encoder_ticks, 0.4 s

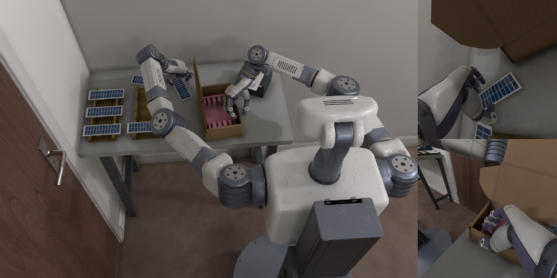R joints 84 -7 -83 49 128 -85 -42, 466 172 883, -49 -8 -87, -26 96 6, 25, tips 15 27 124, 24 66 125, 6 66 125, -10 42 60, -22 40 55. L joints 74 37 -48 33 92 -85 -81, 689 396 824, 6 3 -100, -35 94 0, 33, tips 15 -14 109, 15 -80 110, 6 -44 74, -10 -41 66, -21 -39 60. Torso joints 566. Base. Camera -432 289 2049, 56 0 -83, -5 -100 -4
2999,1964,1108,2601,3507,1085,1567,25,15,27,124,24,66,125,6,66,125,-10,42,60,-22,40,55,2890,2470,1498,2418,3095,1076,1121,33,15,-14,109,15,-80,110,6,-44,74,-10,-41,66,-21,-39,60,566,0,0,2048

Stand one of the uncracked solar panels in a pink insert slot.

3051,2071,1127,2811,3487,1240,1658,18,15,29,124,24,64,125,6,65,125,-10,40,66,-21,39,60,2891,2460,1494,2409,3088,1082,1118,33,15,-14,109,15,-80,110,7,-44,74,-10,-41,66,-21,-39,59,566,0,0,2048
